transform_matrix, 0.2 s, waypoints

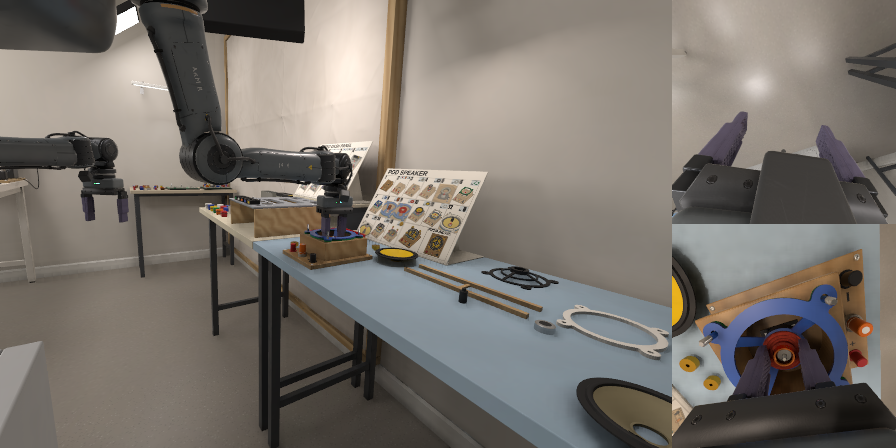R 366 -535 856, 0 0 -100, -46 89 0, 39. L 428 179 874, 0 0 -100, 0 -100 0, 94. Camera -510 -545 1055, 98 0 -18, 1 -100 4
right matrix: -0.887 -0.463 0.001 0.366 -0.463 0.887 0.002 -0.535 -0.002 0.001 -1.000 0.856; gripper: 0.039
left matrix: 1.000 0.000 0.000 0.428 0.000 -1.000 0.000 0.179 0.000 0.000 -1.000 0.874; gripper: 0.094

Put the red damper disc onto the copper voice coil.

right matrix: -0.886 -0.463 0.001 0.366 -0.463 0.886 0.002 -0.535 -0.002 0.001 -1.000 0.857
left matrix: 1.000 0.000 0.000 0.429 0.000 -1.000 0.000 0.180 0.000 0.000 -1.000 0.874
